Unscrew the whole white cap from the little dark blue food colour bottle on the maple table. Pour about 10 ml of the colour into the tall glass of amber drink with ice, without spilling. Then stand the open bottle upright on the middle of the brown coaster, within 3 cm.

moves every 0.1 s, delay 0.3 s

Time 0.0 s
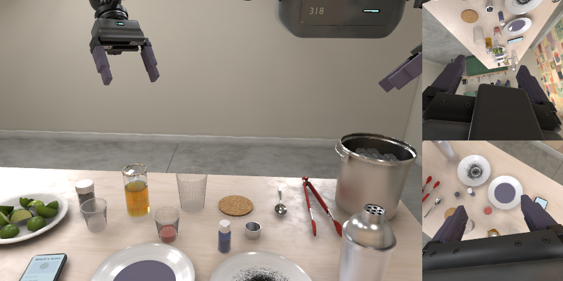C524 R459541415535577447423492437094e452456522 L590543414428570501471471409094e710511428

hold
B501497495
B502490482
B503481465
B504473451
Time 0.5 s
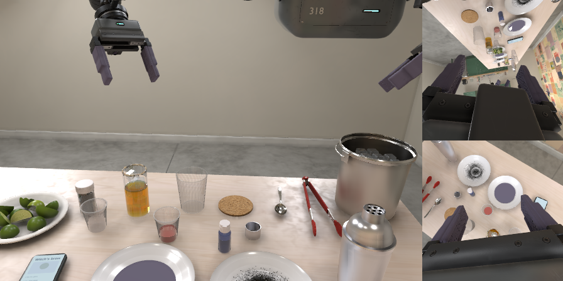C524 R459541415535577447423492437094e452456522 L589543414428570501471471409094e710511428

B505467441
B505465436
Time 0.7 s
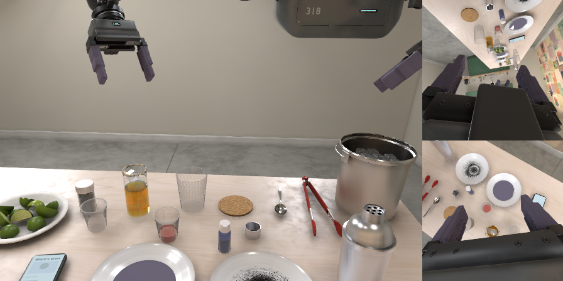C524 R454541420533577445420492440094e451456525 L584543413428570503467471410094e706511425

B505465437
B505469443
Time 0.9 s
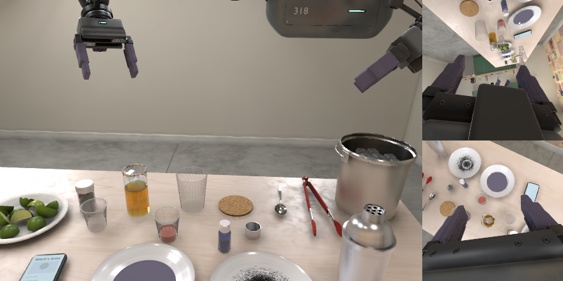C524 R441541430528577443416491447094e448456534 L571543413429570509460471413094e695511416

B504475454
B503483469
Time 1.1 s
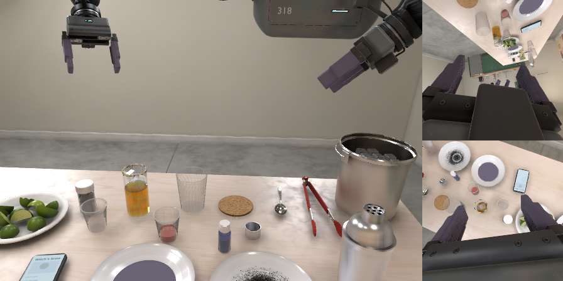C524 R427541444522577440411491456094e445456547 L554543414430570517451471418094e679511404

B501492486
hold
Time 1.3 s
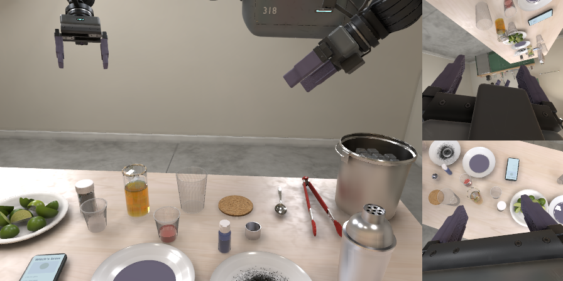C524 R417541457517577438407491464094e443456559 L541543416432570523445471422094e663511395

hold
hold
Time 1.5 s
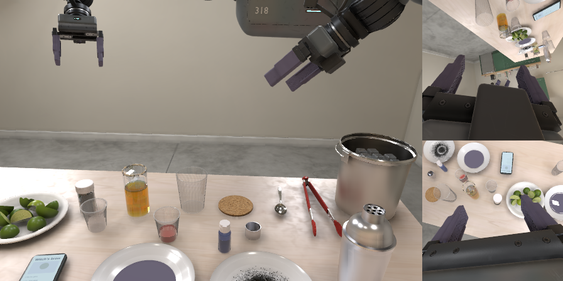C524 R412541464515577438406491467094e442456566 L534543418433570525441471424094e654511391

hold
hold
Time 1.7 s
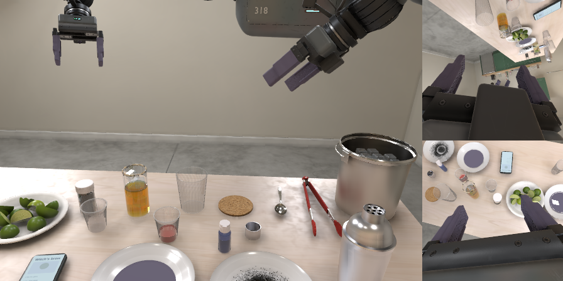C524 R413541464515577438406492467094e442456567 L535543418433570525441471424094e652511391

R509507494498498498464 L496509498498502497460
R520515487496495496500 L490520495495505493460
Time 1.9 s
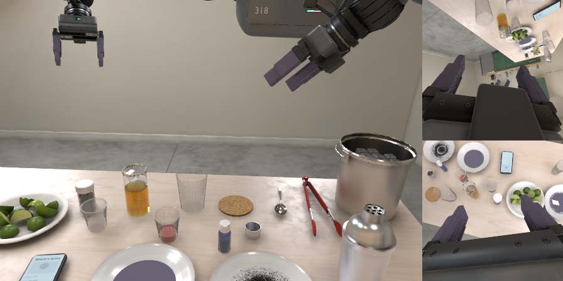C524 R413541464515577438406492467094e442456566 L535543418433570525442471424094e653511391

R528522481494493495500 L485530492493507490460
R535528478492491494500 L482536491492508488500
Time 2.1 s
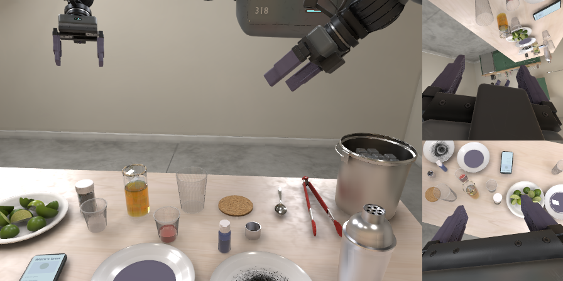C524 R413541463515577438406492467094e442456566 L535544418433570525441471425094e653511391

R539530476492490493500 L481538490491509487463e451493481
R538530476492490493500 L481538489490510487500e452480481
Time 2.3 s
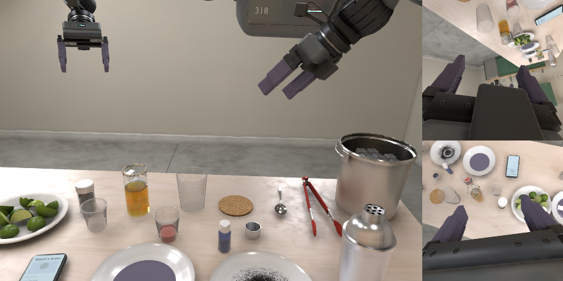C524 R419545460521574436407494463094e440459565 L532549416439575525436472429093e647512388

R538530476492490493500 L482538488490509487500e450479485
R538530478492491492500 L482538489490509487500e446485491
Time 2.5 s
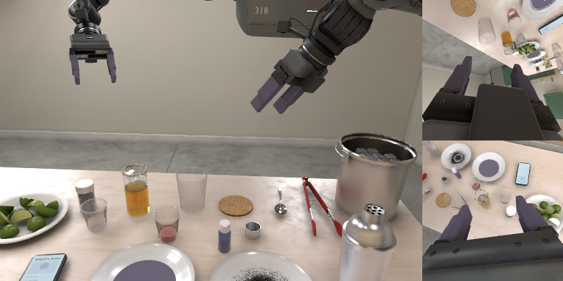C524 R427552455530568433410496456071e436463563 L528558415448582524428474435064e636515384

R538530478492491492500 L482538489490509487500e445485495
R538529477492490493500 L482537489490509487500e444486500
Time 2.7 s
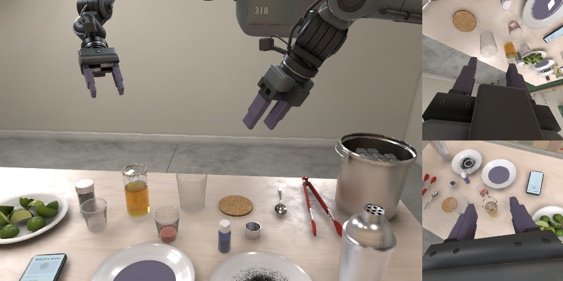C524 R436559449539562432414498449058e430469558 L523566412459589522421477443053e626510380

R538529477492490493500 L482538489490509487500e442487505
R538530478492491493500 L482539489491509488500e443489510
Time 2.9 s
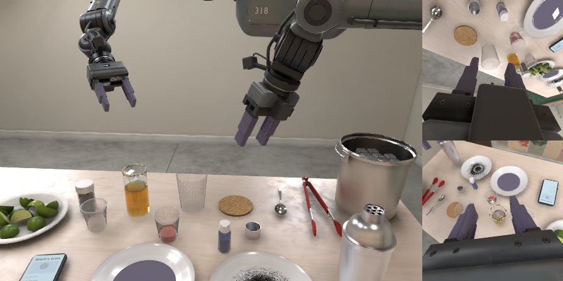C524 R444566444547556432418501443058e425475553 L519575409470594517415482450048e614507378

R537530478492491493500 L483542489491509488500
R537528478492491493500 L484544489492508489500
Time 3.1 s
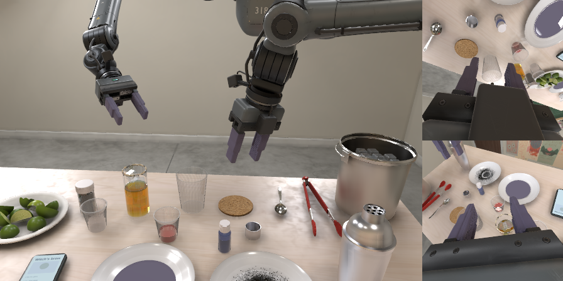C524 R453572439556548433422501437058e420483546 L515584407480597512410487458048e601504377

R532525481493492494500 L489542494495505493500
R527521485495493495500 L495537498497502498500
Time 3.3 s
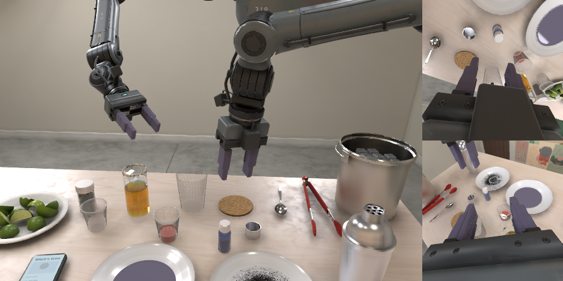C524 R462579434563541434427501431058e417492538 L511593404491599507407494465048e588501379

R520516489496495496500 L499529500
R514511492497497498500 L500520500500500500500
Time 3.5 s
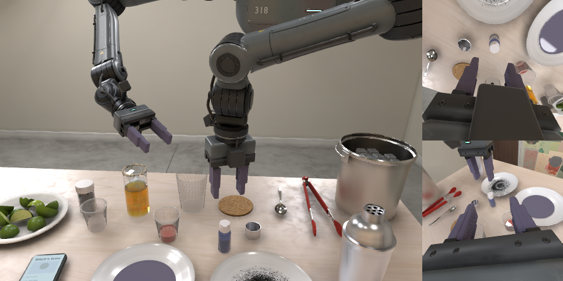C524 R470585429570533436432501426058e416501529 L508603402499600502404500470048e576504384

R507506496499498499500 L500510500
L500503501
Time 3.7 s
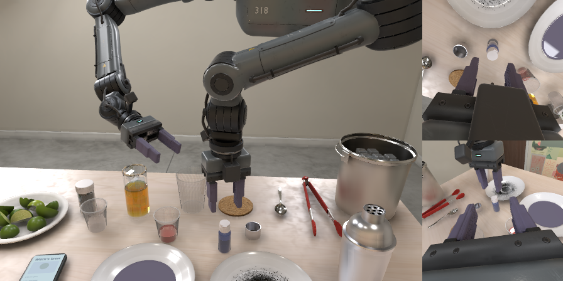C524 R475589426574528439436501423058e416509523 L508611401500600500404500471048e572508387

hold
R500500500
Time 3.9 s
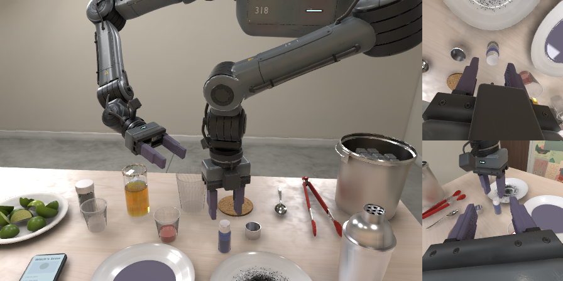C524 R478591425576526440438500422058e417513520 L508614401500600500404501471048e571510388

L499501500
L499507500
L500513501
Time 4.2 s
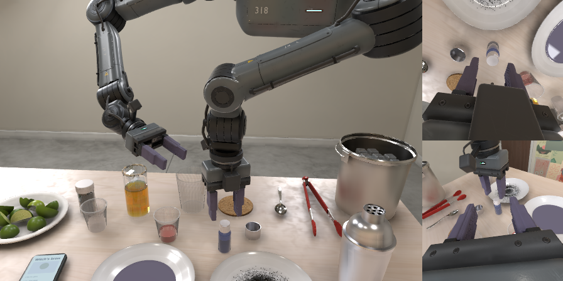C524 R478592425576526440438500421058e417513519 L508614401500600500404500471048e571511389

L500515501
L500515500
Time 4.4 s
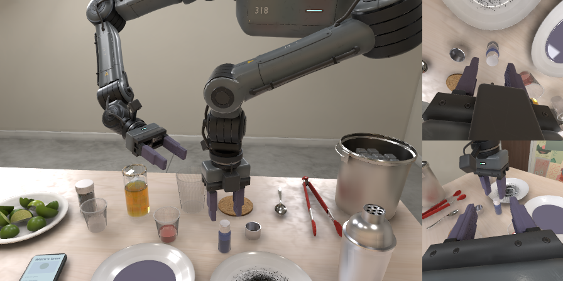C524 R478592425576526440438500421058e417513519 L507615401500600500404500471048e571511389

L500512500
L500509500
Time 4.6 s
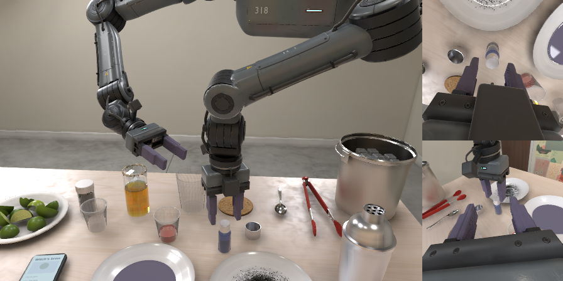C524 R478592425576526440438500421058e417513519 L507618402500600500404500471048e570512389

hold
hold
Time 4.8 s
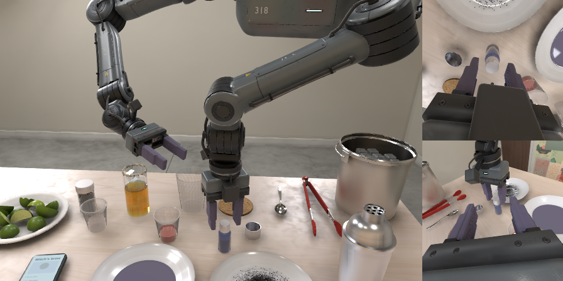C524 R478592425576526440438500421058e417513519 L507621402500600501404500471048e570514391

L500500500
hold
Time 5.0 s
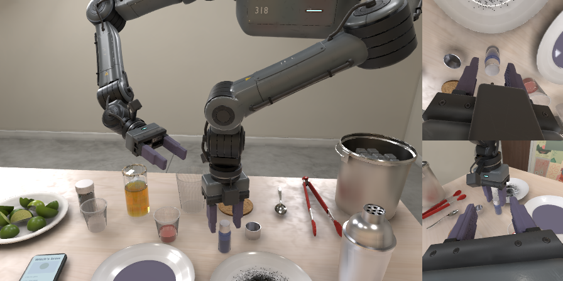C524 R478592425576526440438500421058e417513519 L507623402500600501404500471048e569515391

L500500500500500500460
L500500500500500500460
L500500500500500500460
hold
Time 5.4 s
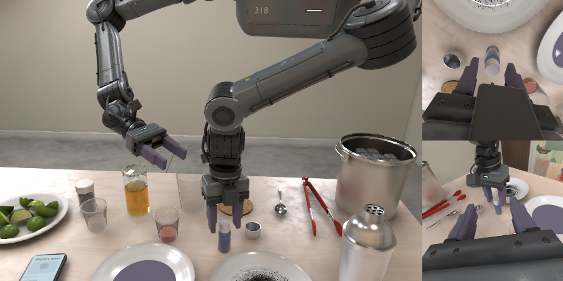C524 R478592425576526440438500421058e417513519 L507623402500600500404500471048e569516391

L500500500500500500466
hold
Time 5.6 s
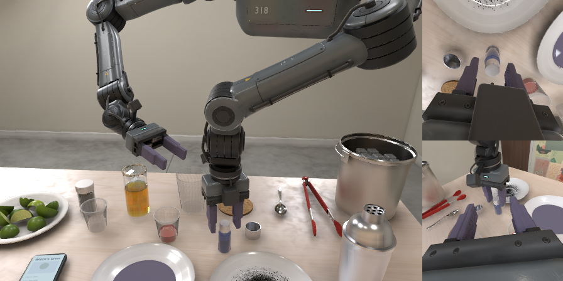C524 R478592425576526440438500421058e417513519 L507623402500600500404500471041e569516391

R501500499 L500498500500501500500
R507503494 L500492500500504500500
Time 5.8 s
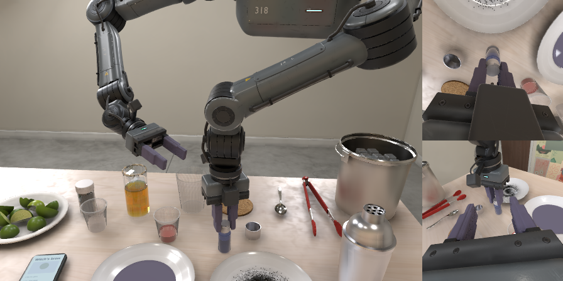C524 R478592425576526440438500421058e417513519 L507623402500600500404500471023e569516391

R515507487 L500483500500508500500
R524510480 L500469499500513500500
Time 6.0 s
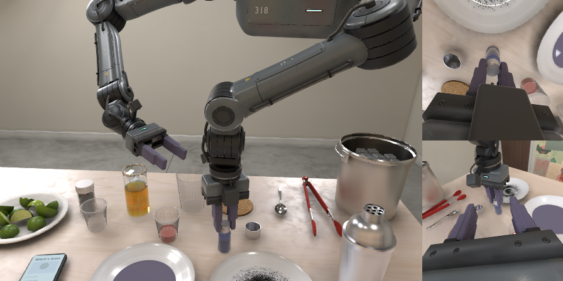C524 R478592425576526440438500421058e417513519 L507623402500600500404500471023e569516391

R530512476 L500458499500515500500
R532513475 L500456499500513500500
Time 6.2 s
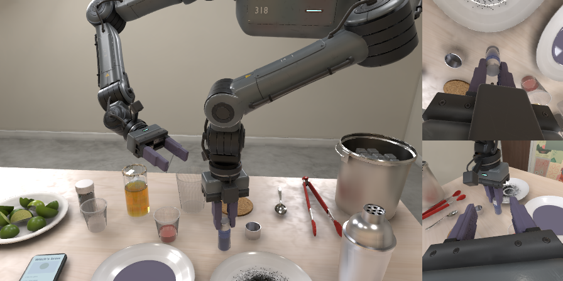C524 R480593423576526440438500421058e417514518 L507621402500600500403500476023e570515391

R532513475 L501460500500511499500
R531511475e511519473 L500468501500509499500e498470496
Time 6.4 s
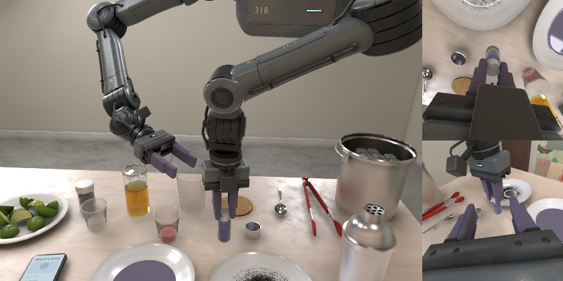C524 R486595418576526440438500421058e418518514 L507613402500600500401500486023e570510389

R530509476 L500476500500506500500e498474497
R526506479 L500487500500503500500
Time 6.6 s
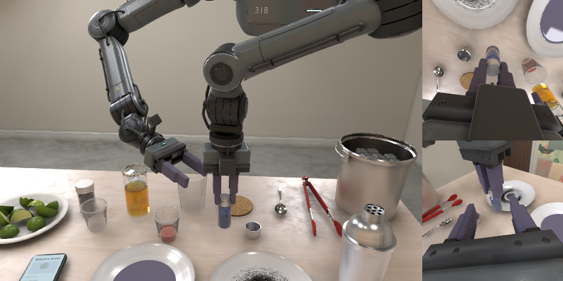C524 R493598413576526441438500421058e421524509 L507603402500600500400500496023e571503386

R522503483
R515501487
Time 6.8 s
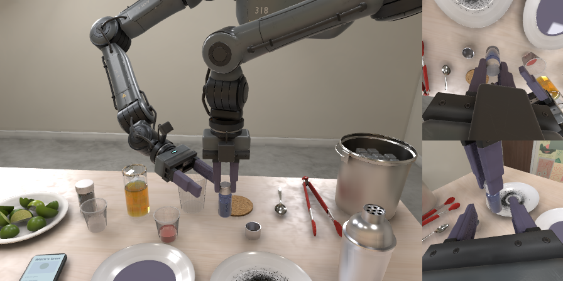C524 R500600407576526440438500421058e423528503 L507596402500600500400500502023e571497385

R511500491
R506500496
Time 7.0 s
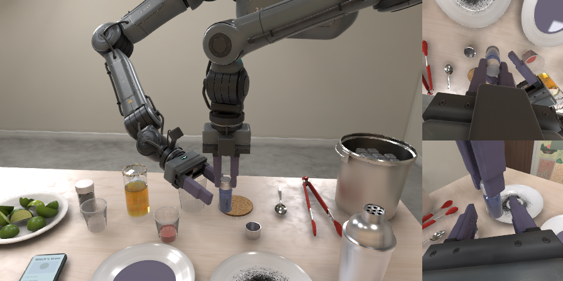C524 R506602403576526440438500421058e426532498 L508594402500600500400500504023e571493385

hold
R499500500
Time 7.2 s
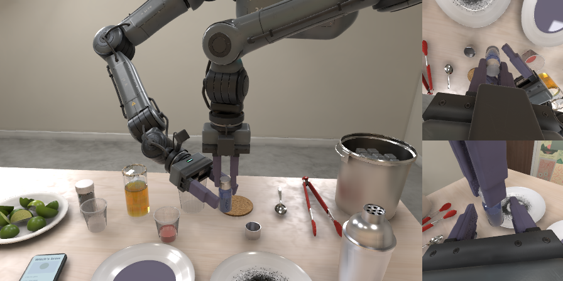C524 R509602400576526440438500421058e427534495 L507594402500600500400500504023e571493385

hold
R500500500500500500460
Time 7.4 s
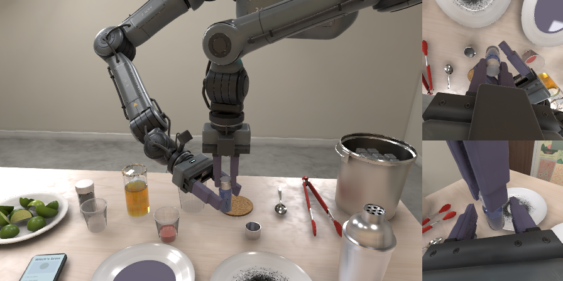C524 R510602399576526440438500421058e428535494 L507594402500600500400500504023e571493385

R500500500500500500460
R500500500500500500460
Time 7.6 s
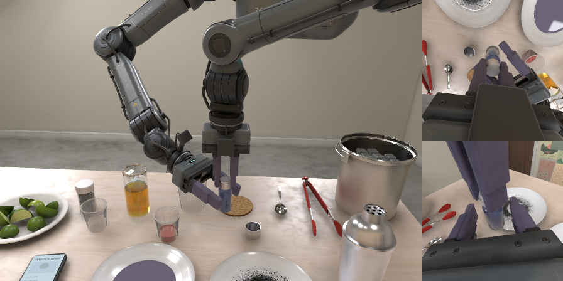C524 R510602399576526440438500421058e428535494 L507594402500600500400500504023e571493385

hold
R500500500500500500460
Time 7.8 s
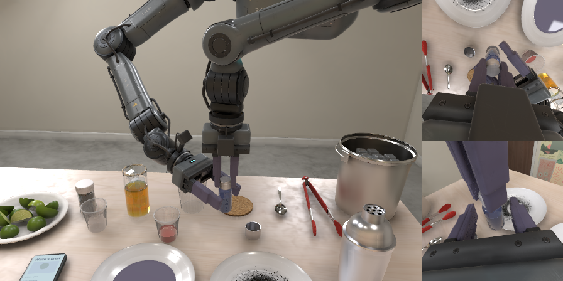C524 R510602399576526440438500421058e428535494 L507594402500600500400500504023e571493385

R500500500500500500465
hold
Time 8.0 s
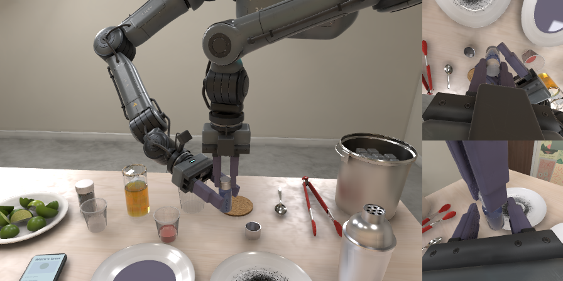C524 R510602399576526440438500421042e428535494 L507594402500600500400500504023e571493385

hold
L500500500500498500500
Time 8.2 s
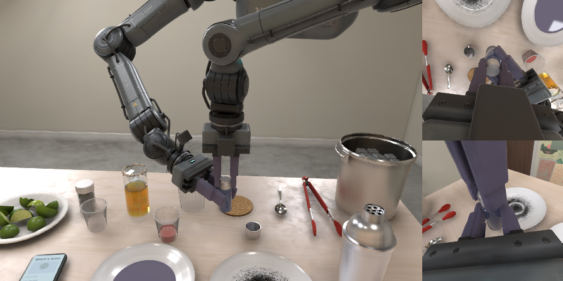C524 R510602399576526440438500421029e428535494 L507594402500600500400500504023e571493385

R500500500500502500500 L500500500500489500500
R500500500500504500500 L499499499500477500500
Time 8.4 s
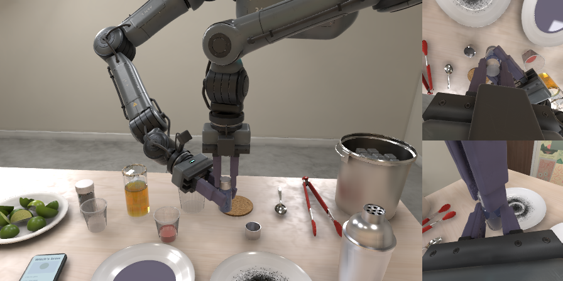C524 R510602399576526440438500421029e428535494 L507594402500600500400500504023e571493385

R499501500500506500500 L499499499500462500500
R499501500500507500500 L499500499500452500500e502507500
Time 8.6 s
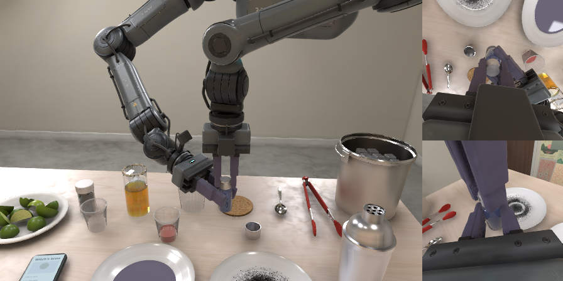C524 R510602399576526440438500421029e428535494 L507594402500600500400500501023e571493385

R499501500500509500500 L500500500499448500500e502504500
R499500499499510500500 L500499500499448500500e500500500
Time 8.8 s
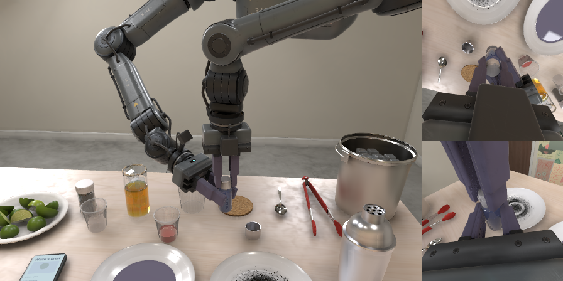C524 R510602399574526438436501423029e428535494 L507594402501600500402501480023e571495385

R499501500499510501500 L501499500500448501500e503500498
R499500499500509501500 L500499500500448501500e501499499
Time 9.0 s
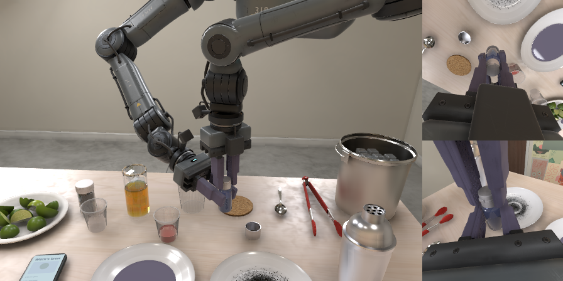C524 R510602399571526434432501427029e429535496 L507594402500600500417501444023e572496385

R499501499500509500500 L500499500500448500500e500500500
R498500499499510500500 L500499500500448500500e500500500
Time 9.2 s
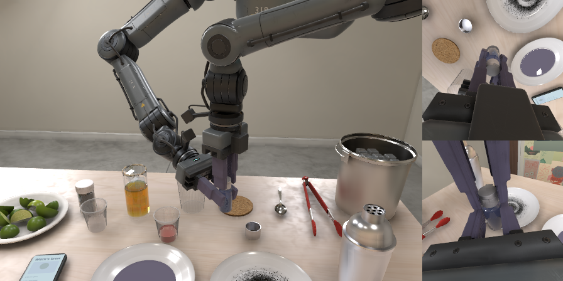C524 R510602399565526429426500432029e429537498 L507594402500600500446500416023e572497385

R498501500500510500500 L501500501500448500500e500501500
R498500499500510500500 L500499501500449500500e500499500
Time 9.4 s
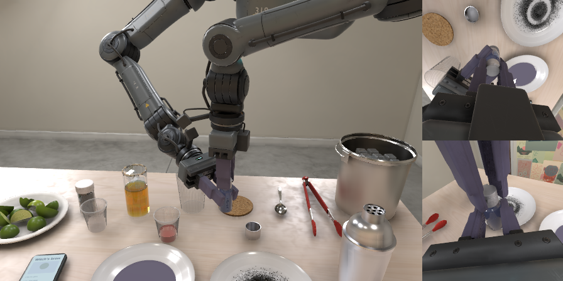C524 R510602399560526425422500438029e430538500 L507594401500600500483500401023e573497384

R498500499499510500500 L500499501501449500500e499499500
R499500499500509500500 L501499501501448500500e499498500
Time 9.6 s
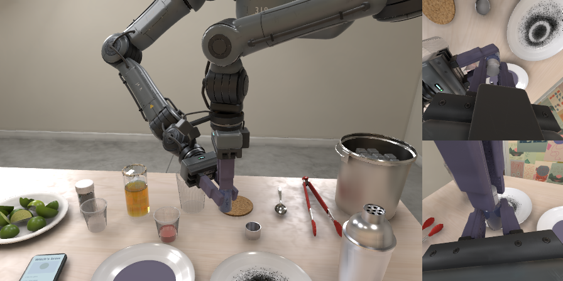C524 R510602399554526420417500444029e431540501 L507594402500600500523500403023e572497385

R499500498500509500500 L501499501500448500500e500501500
R498500498499510500500 L500499501500448500500e500499500
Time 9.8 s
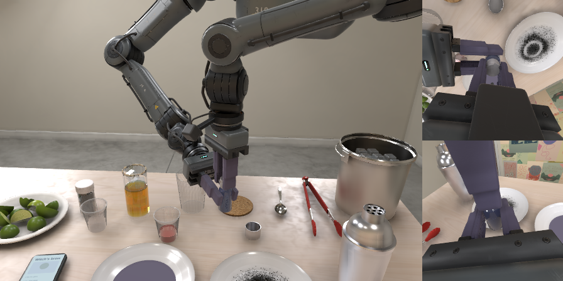C524 R509602399548526416413500450029e432541503 L507594401500600499559500419023e572497385

R499501499500510500500 L500500502501448501500e502501499
R499500498500510500500 L500499501501448501500e501499499
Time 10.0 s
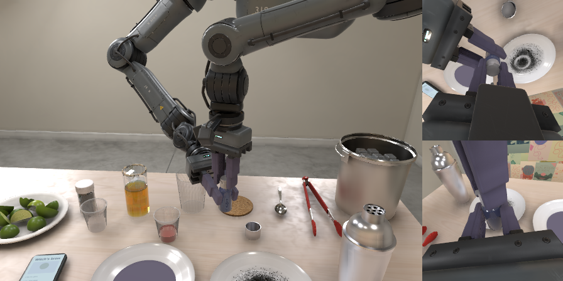C524 R509602399542526413410500456029e434543504 L507594401500600499586500449023e572496385

R499500498500510500500 L500499501501448500500
R499500499500509499500 L500499502500449500500e501500500
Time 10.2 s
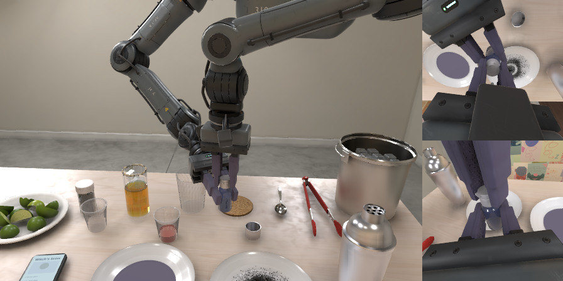C524 R509602399535526410407500463029e436545505 L507594401500600499599500486023e572496385

R499501499500509499500 L500499502500449500500e500497500
R499500498500510500500 L499499501501448500500e499496500
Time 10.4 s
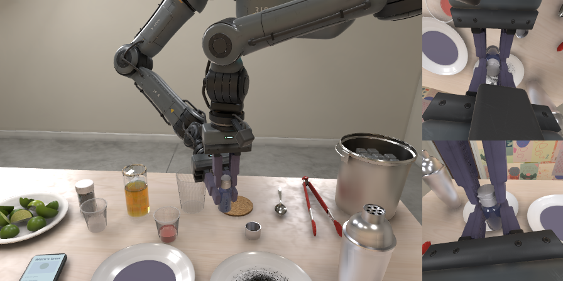C524 R508602398528526408404500470029e438547506 L507594401500600499597500526023e573496384

R499501499500510500500 L500499501501448501500e501499499
R500500499500509500500 L500499501500448501500e502499499
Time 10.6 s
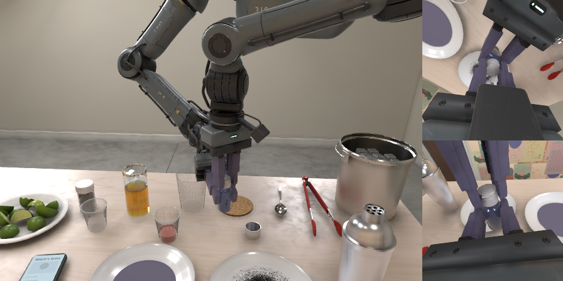C524 R508602399522526406403500477029e440550507 L507594402500600499579500561023e572497385

R500500499500509500500 L500499501500448500500e501501500
R499500499500509500500 L499499500500448500500e501501500
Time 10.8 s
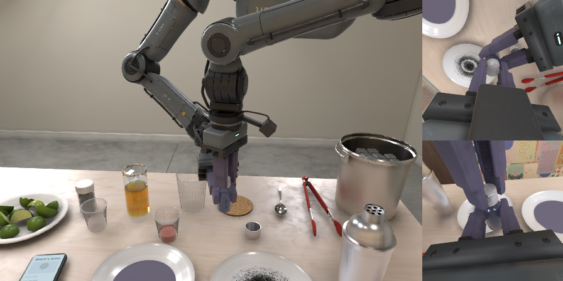C524 R508602398515526405401500485029e443552507 L507594401501600500549500587023e572496385

R500501499500508500500 L500499500500448501500e502503499
R500500499500507500500 L500499500500448501500
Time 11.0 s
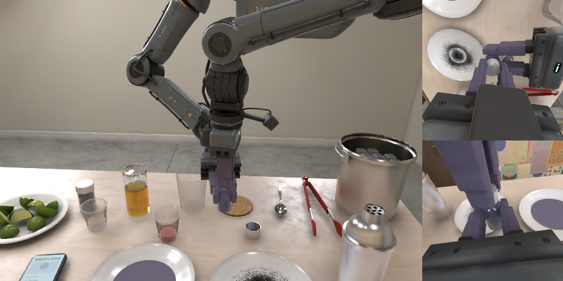C524 R507602398508526404400500492029e446555507 L507594402500600499511500599023e572496385

R500500500500506500500 L500499500501448500500e502508500
R500501500500504500500 L499499500501452500500e500500500
